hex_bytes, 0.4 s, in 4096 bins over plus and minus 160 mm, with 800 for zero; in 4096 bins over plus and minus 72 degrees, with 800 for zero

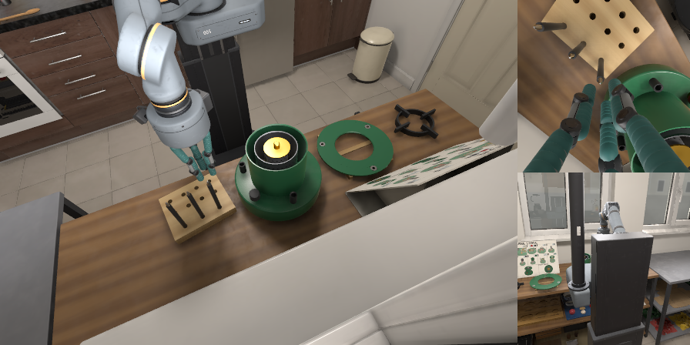R -171 475 348, 0 100 1, -44 0 90, 21. Base. Camera 687, -7 82 57, 100 9 0

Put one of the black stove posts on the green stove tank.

8307EC82E8057FB7F4D68800800800
